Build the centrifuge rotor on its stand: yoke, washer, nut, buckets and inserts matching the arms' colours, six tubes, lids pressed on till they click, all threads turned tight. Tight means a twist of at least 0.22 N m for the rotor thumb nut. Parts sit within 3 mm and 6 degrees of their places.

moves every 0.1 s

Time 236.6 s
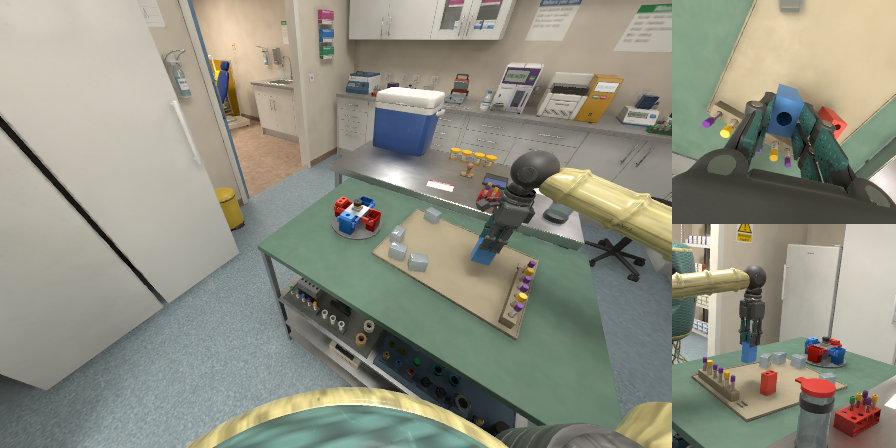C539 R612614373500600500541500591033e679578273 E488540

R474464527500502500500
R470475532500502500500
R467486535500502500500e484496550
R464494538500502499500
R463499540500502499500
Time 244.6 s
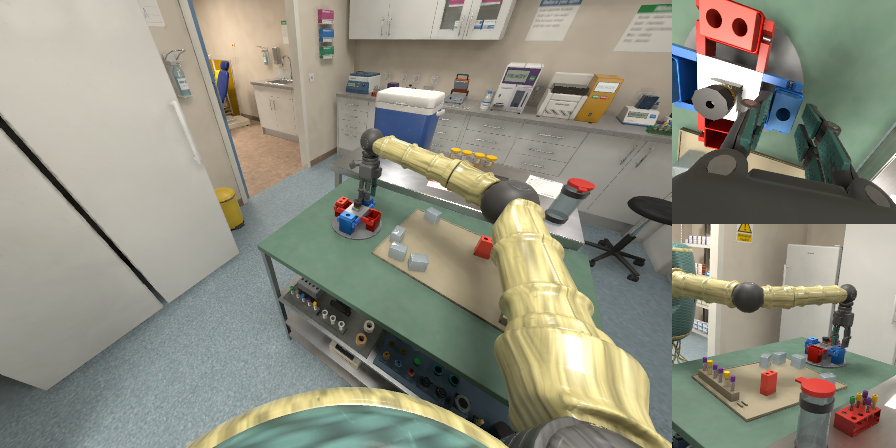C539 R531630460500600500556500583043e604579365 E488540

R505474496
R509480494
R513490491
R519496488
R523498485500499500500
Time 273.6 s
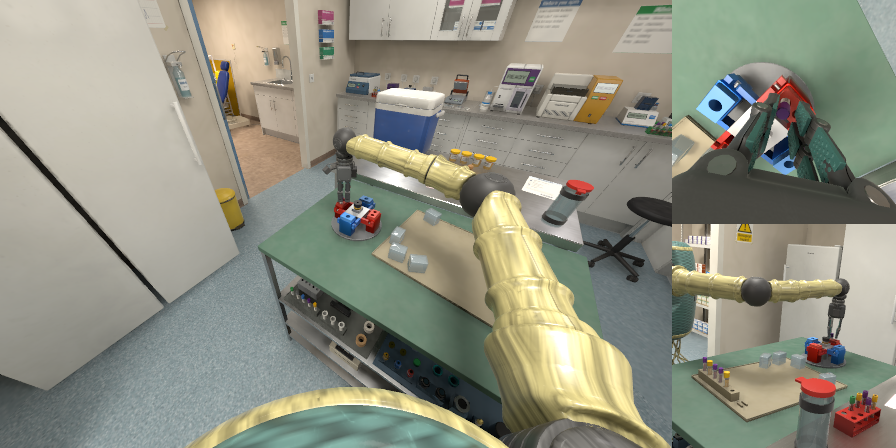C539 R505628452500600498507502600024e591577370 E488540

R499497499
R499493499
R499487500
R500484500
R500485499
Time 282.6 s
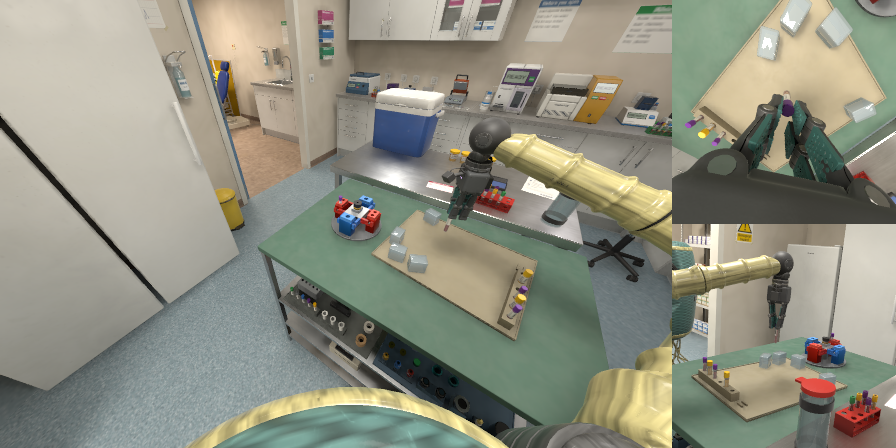C539 R590605394500600499517501599015e668574303 E488540

R455500535501486500500
R455499535501486500500
R455499534501487500500
R455500535501487500500
R456500535501486500500
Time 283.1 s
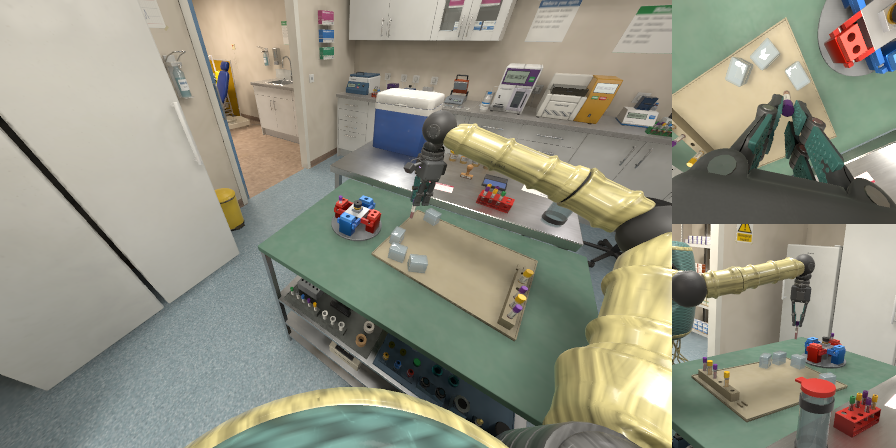C539 R566605413500600499491501600015e652572329 E488540

R456499535501486501500e464500540
R456499535501487501500
R456500535501487500500
R456499535501487500500
R456498535501486500500
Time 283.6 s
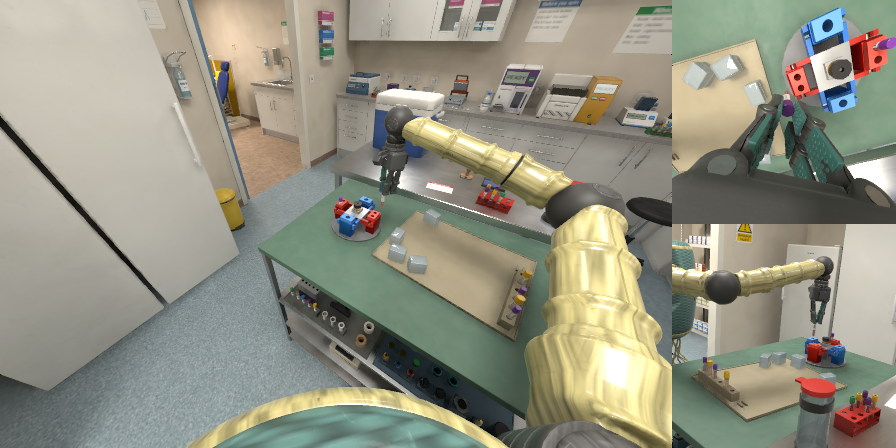C539 R543606432500600499467501594015e630572349 E488540

R456499535501486500500e453498532
R457500534501487500500e452499530
R459500533501488500500e455498525
R462498531501488500500e456495522
R466499526501490500500e460497518
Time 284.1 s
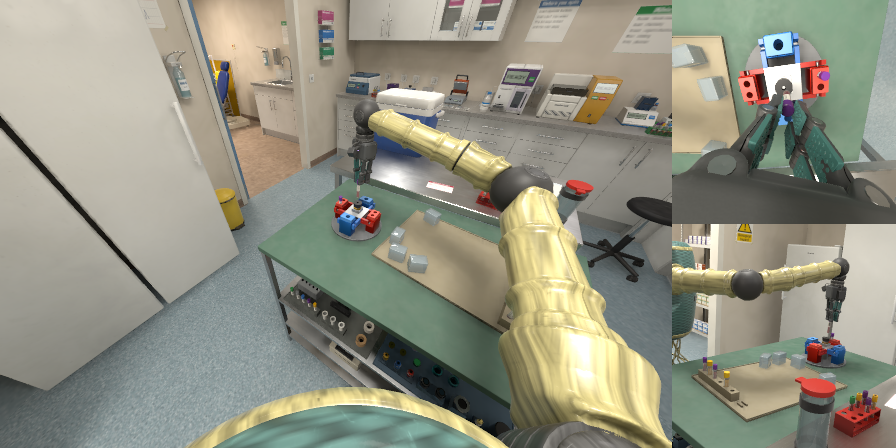C539 R520605449500600498445501584015e605570365 E488540

R471499523501491500500e465498514
R477500520501492500500
R481501517501494500500
R485504513501495500500
R488507510501496500500
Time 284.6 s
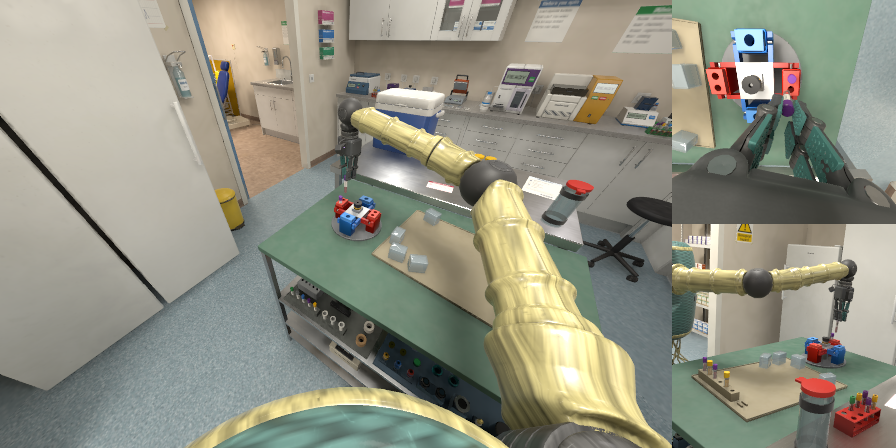C539 R509606459500600499435501576015e589569370 E488540

R492510506
R496510503501499500500
R499509500
R500507499
R500504500
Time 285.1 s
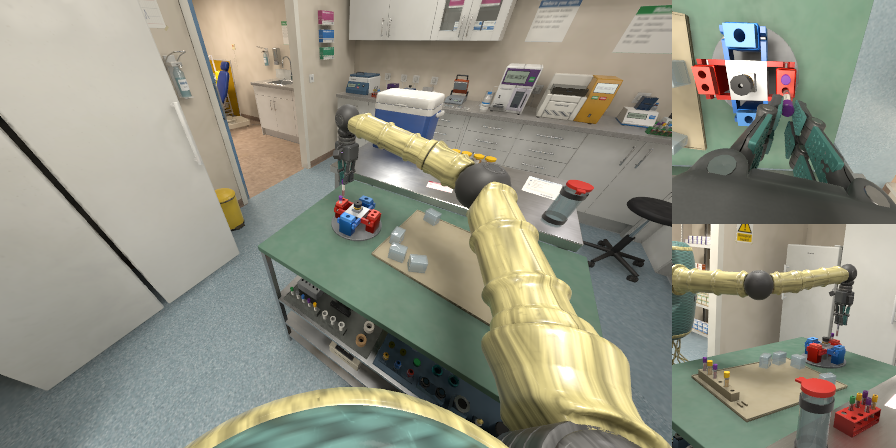C539 R507611460500600500434500575015e586571371 E488540

R500501500
hold
hold
hold
hold
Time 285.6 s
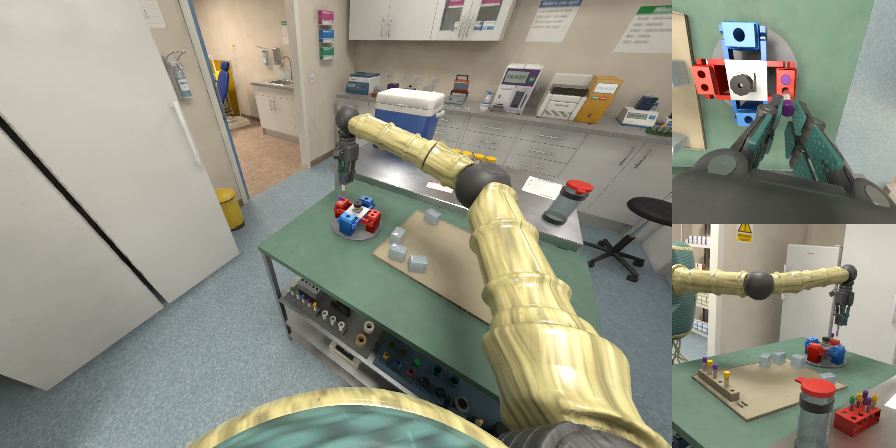C539 R507611460500600500434500575015e587571371 E488540

hold
hold
R501500499
hold
hold
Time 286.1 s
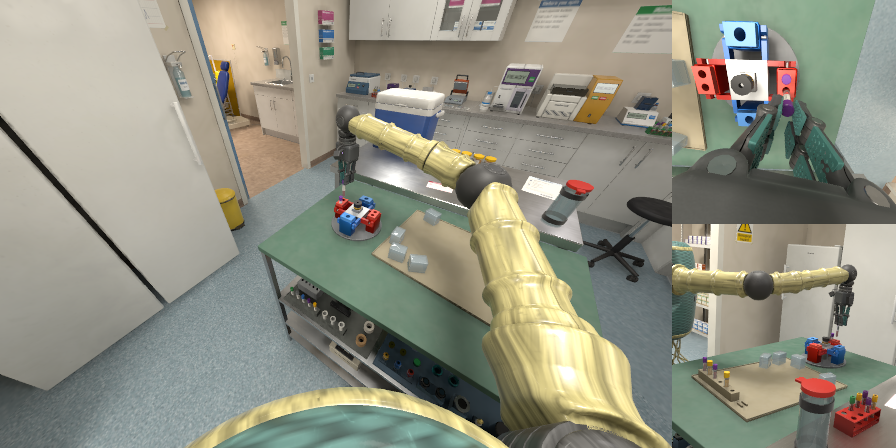C539 R508611460500600500434500575015e587571371 E488540

hold
hold
hold
hold
hold
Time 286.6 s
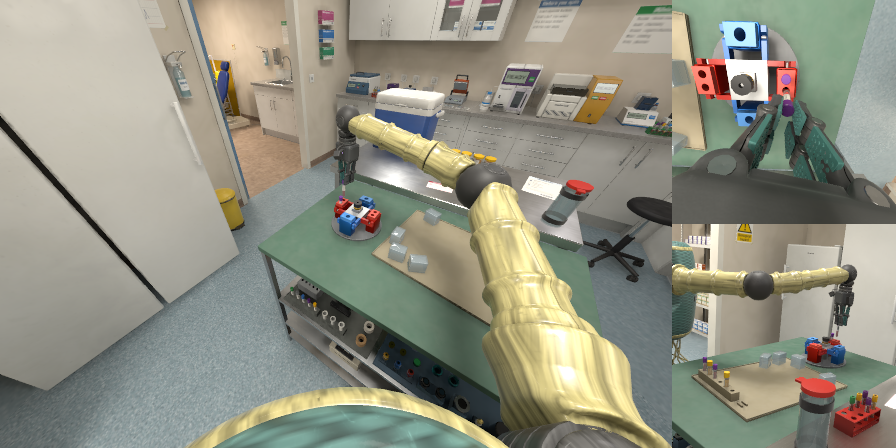C539 R508611460500600500434500575015e587571371 E488540

hold
hold
R500506500
R500512499500500499500
R500515499
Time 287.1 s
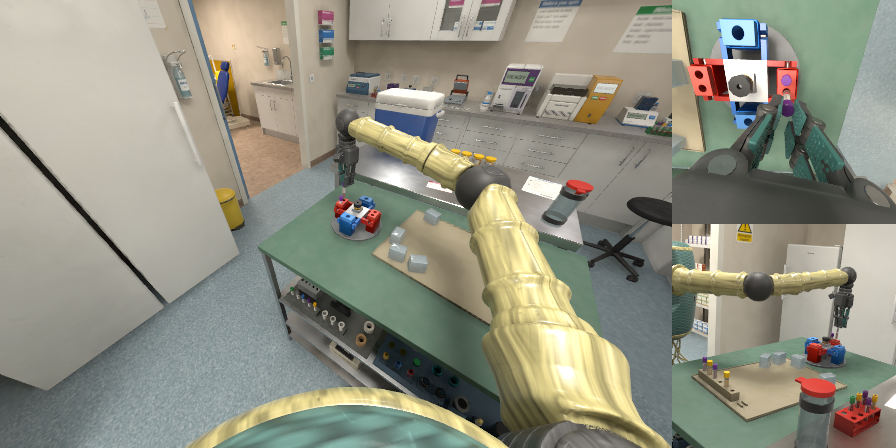C539 R508615460501600500434500575015e587572371 E488540

R499514500
R499516500
R499518499
R499520499
R499519500e501513501
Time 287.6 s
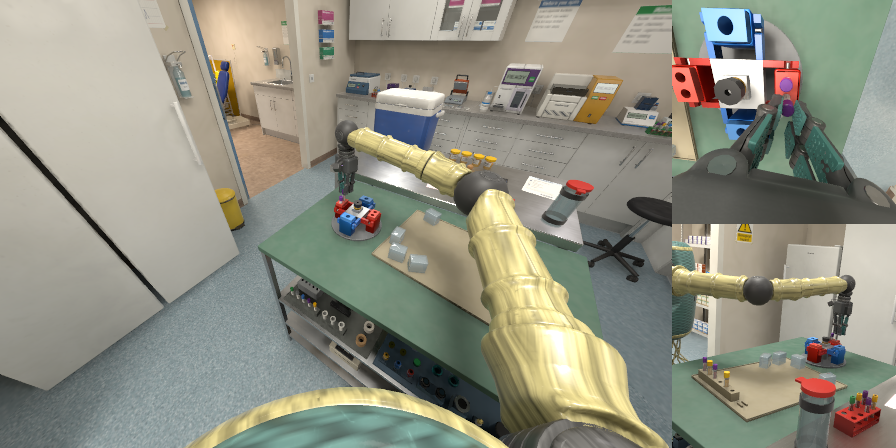C539 R508625460501600500434501576015e587576371 E488540

R499515500
R499511500
R500505499
hold
hold
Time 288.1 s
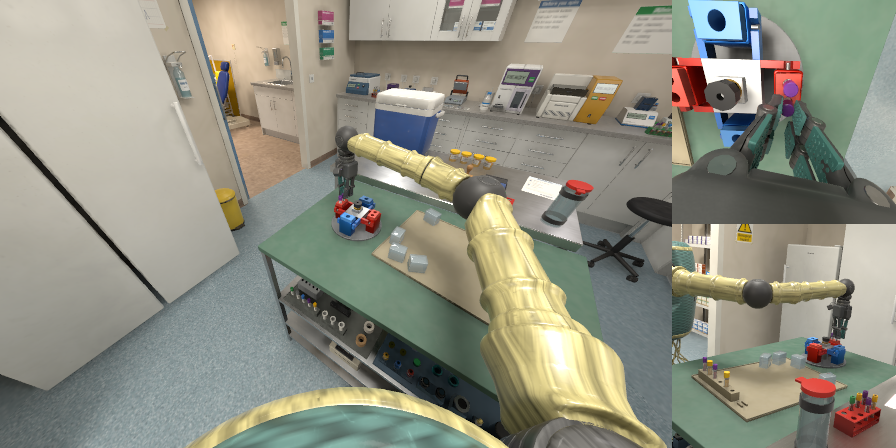C539 R508628460501600500434500576015e588579371 E488540

hold
R499501500500500499510
R499501500500500499509
hold
hold
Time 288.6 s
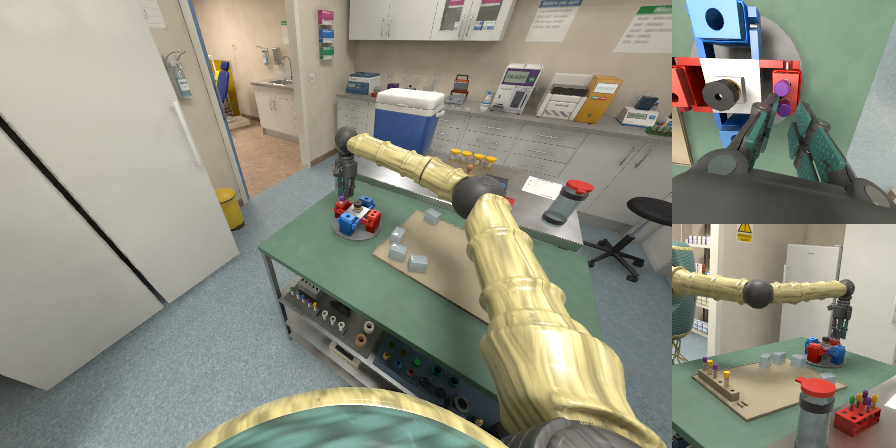C539 R507629460501600500434501576024e587579371 E488540

R500498499
R500493499
R500487500
R500483500
R500484499
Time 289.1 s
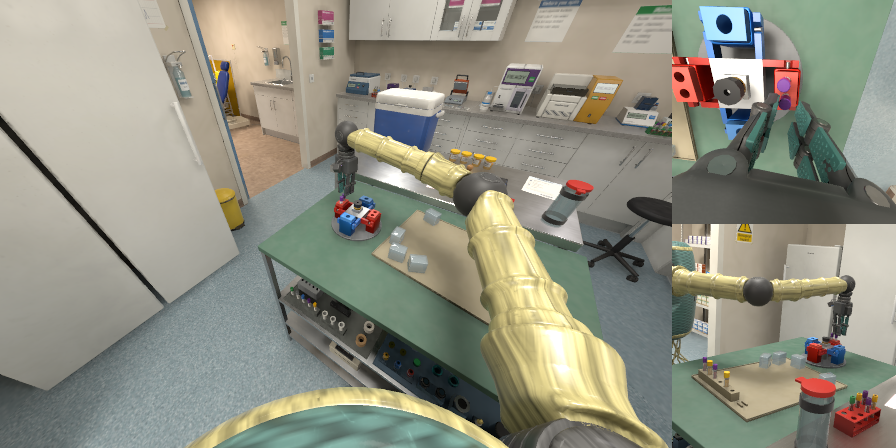C539 R508623460501600500434501576024e587577371 E488540

R502490497
R506497495500501500500
R511500492500502500500
R515500490500503501500
R519499486500504501500
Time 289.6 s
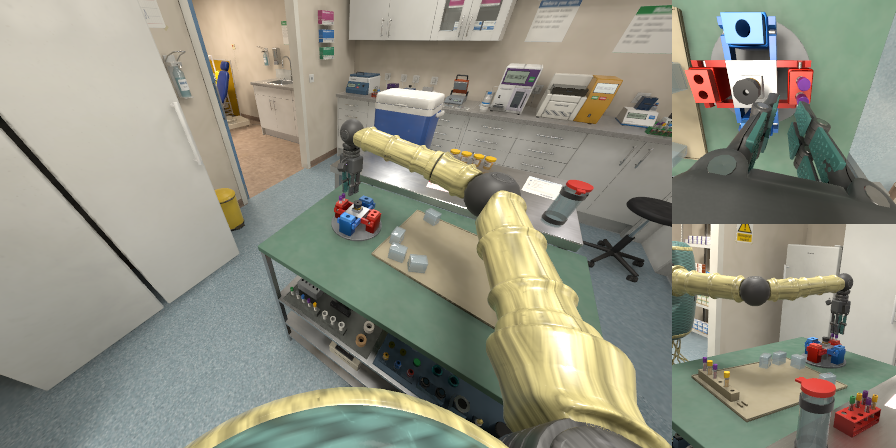C539 R513622456501600500437500578024e593576369 E488540

R523499483499505500500
R529499480499505500500
R533500477500506500504
R538499473500507500500e543505479
R542499470499508500506
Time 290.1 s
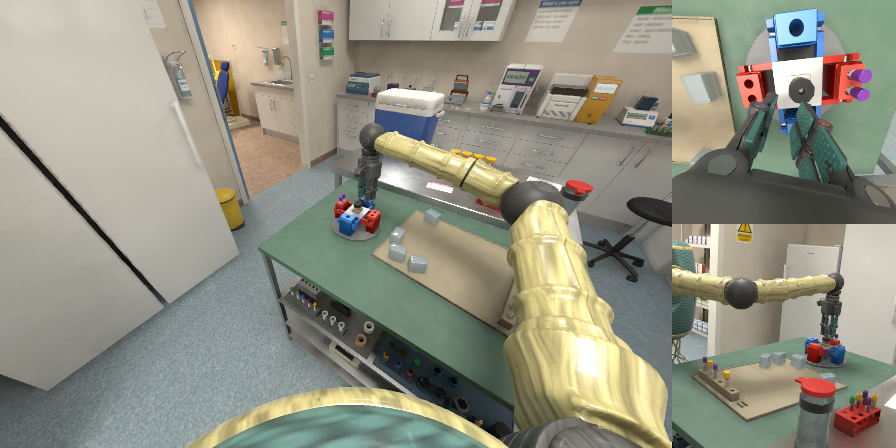C539 R531622444501600501446500584030e613578361 E488540

R544500469499509500500
R545500468499509500500
R546499468500508500500
R546498467500508500500e543504466
R546499467499509500500
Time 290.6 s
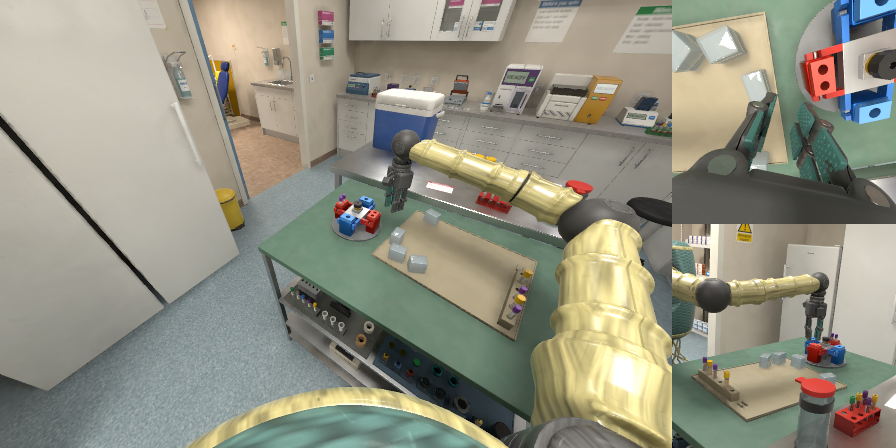C539 R555622427500600501460499592030e637578344 E488540

R546499468499509500500
R547499468499509500500
R546499467499509500500
R546499467499508500500
R546499468499508500500
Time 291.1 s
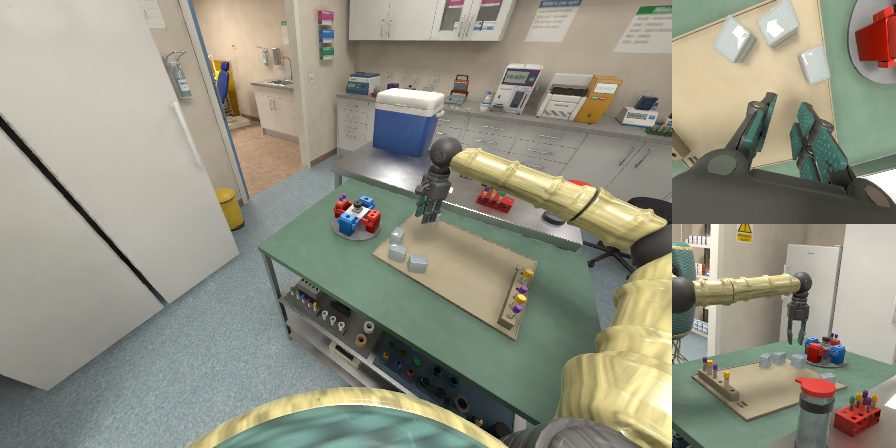C539 R580622409500600500475500597030e657577322 E488540

R546499468499509500500
R546499467500509500500
R546499467500508500500
R546499467499508500500
R545499468499509499500
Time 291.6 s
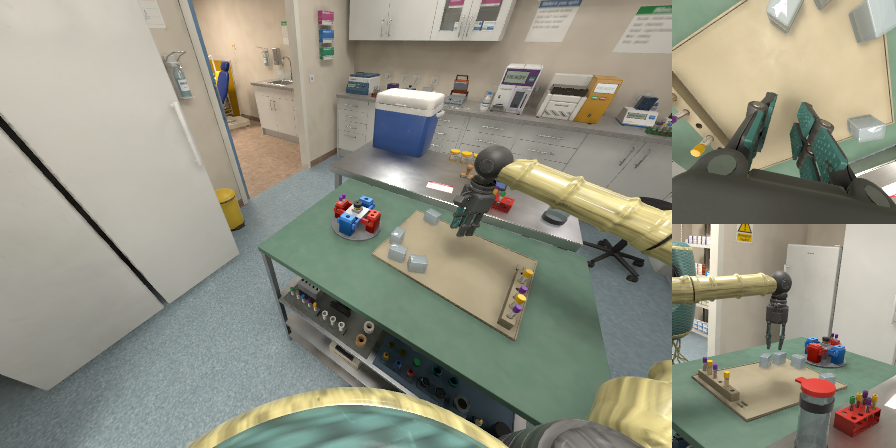C539 R605622392500600500491500600030e672577296 E488540

R545499468499509499500
R546499467500509500500
R545500467500508500500
R544502469499508500500
R541505471499508500500
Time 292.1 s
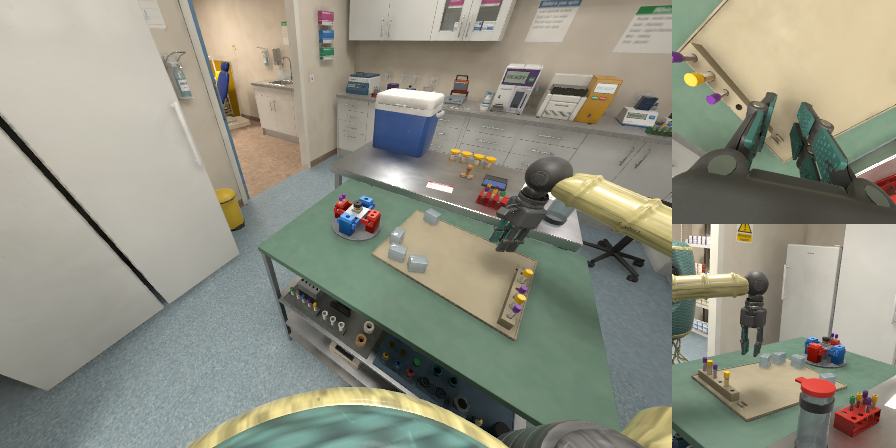C539 R630623375499600500507500600030e679578269 E488540

R537508473500507499500
R532510475500506499500
R527510479500505500500
R523510483500505500500
R518510486499504499500
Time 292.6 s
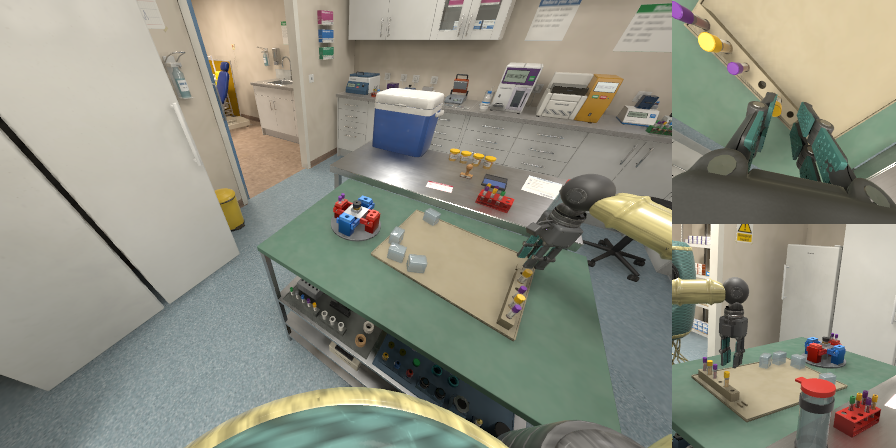C539 R645629364499600500518500598030e680579250 E488540

R514510488499503499500
R508507492
R504504495500501500500
R500502497
hold
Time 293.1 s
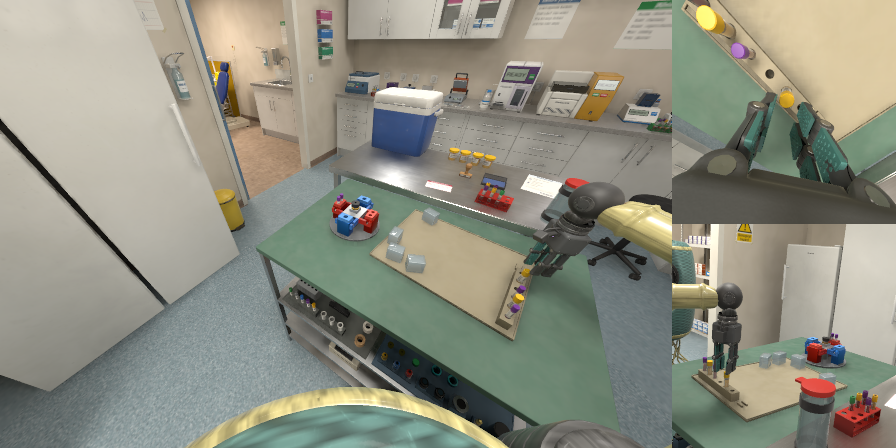C540 R647632360499600500520501598030e678580245 E488540

hold
hold
hold
hold
R496499500
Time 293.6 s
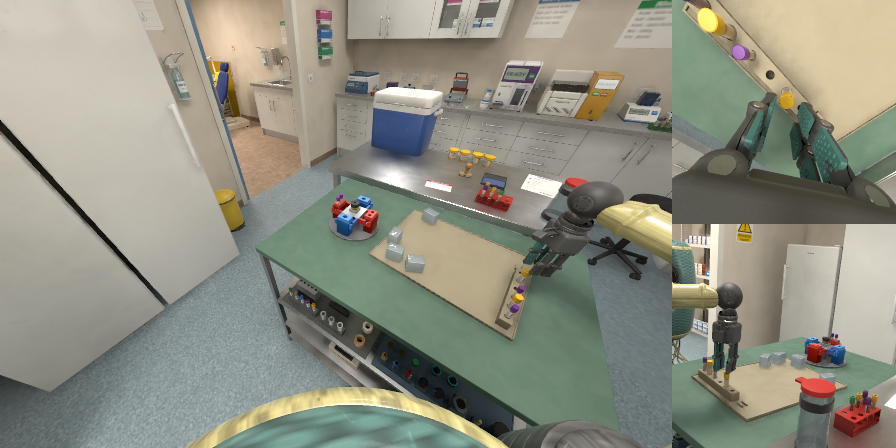C540 R646632360500600500520501598030e678580245 E488540

hold
hold
R499501500
hold
hold
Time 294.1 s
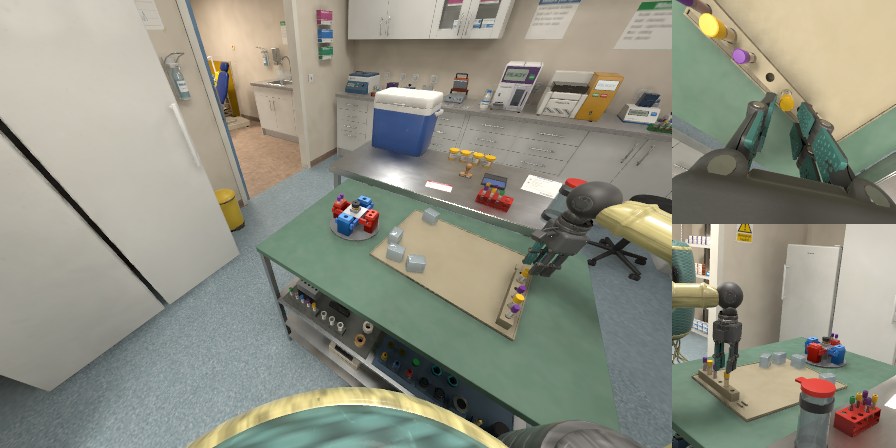C539 R647632360500600500520500598030e679580245 E488540

R500505500
R500512499
R501516499
R501515500
R501510500
